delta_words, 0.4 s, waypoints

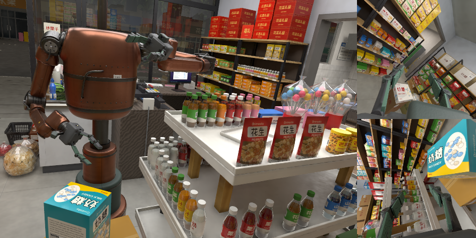R -330 512 977, 80 37 -47, -48 86 -15, 80. L -118 22 804, -28 3 -96, -83 -50 23, 80. Camera 1585, 3 30 95, 99 -12 0

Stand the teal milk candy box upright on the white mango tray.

R left 35 down 47 away 7 tipaway 8 cw 11 tipright 6 L left 93 down 104 near 47 tipaway 22 cw 5 tipleft 16
